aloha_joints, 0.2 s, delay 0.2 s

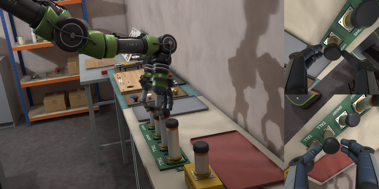R joints -23 43 37 -21 -106 -40, 628 -18 997, 5 11 -99, 46 88 12, 46, tips 0 -32 145, 12 31 146, -12 31 146. L joints -1 35 41 23 -106 39, 606 179 945, 3 3 -100, -80 -60 -4, 48, tips 0 33 145, 12 -32 147, -12 -31 147. Torso joints 833. Base. Camera 501 -1073 1439, 5 94 -33, 99 -9 -10
[-0.012, 0.615, 0.721, 0.394, -1.856, 0.675, 0.38, 0.000, 0.033, 0.145, 0.012, -0.032, 0.147, -0.012, -0.031, 0.147, -0.402, 0.748, 0.648, -0.365, -1.843, -0.705, 0.37, 0.000, -0.032, 0.145, 0.012, 0.031, 0.146, -0.012, 0.031, 0.146, 0.833, 0.000, 0.000, 0.000]

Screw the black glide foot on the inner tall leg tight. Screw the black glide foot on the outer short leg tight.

[0.036, 0.370, 1.116, 0.668, -1.406, 1.635, 0.38, 0.000, 0.033, 0.145, 0.012, -0.032, 0.147, -0.012, -0.032, 0.147, -0.430, 0.558, 0.983, -0.574, -1.442, -1.720, 0.38, 0.000, -0.033, 0.145, 0.012, 0.031, 0.146, -0.012, 0.032, 0.146, 0.833, 0.000, 0.000, 0.000]
